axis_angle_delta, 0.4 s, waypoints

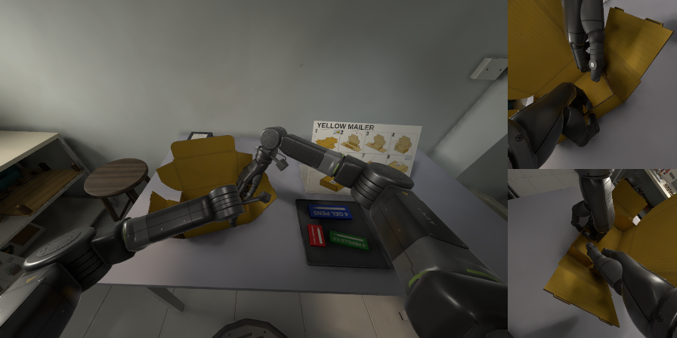R 535 -155 69, -4 -25 -97, -4 97 -25, 0, tips 65 95 79, 23 81 105, 5 84 112, -14 79 105, -32 69 91. L 453 -45 37, -13 -1 -99, -99 -1 13, 0, tips 17 -36 104, 20 -51 103, 6 -46 62, -10 -43 56, -22 -42 51. Base. Head -15 36. Camera 132 -22 563, 72 -20 -67, -25 -97 3

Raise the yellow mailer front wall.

right position: -1.6 -0.3 -1.4; rotation: -0.32 -0.91 0.26 2.3; thumb: 0.0 0.1 0.0; index: 0.0 0.0 -0.1; middle: 0.0 0.1 0.0; ring: 0.0 0.0 0.0; little: 0.0 0.0 0.0
left position: 0.1 0.1 -1.2; rotation: 0.61 0.75 0.27 0.7; thumb: 0.3 -1.9 -1.0; index: 0.2 1.1 -0.5; middle: 0.0 0.1 0.1; ring: 0.0 0.0 0.0; little: 0.0 0.0 0.0
base: 0.0 0.0 0.0
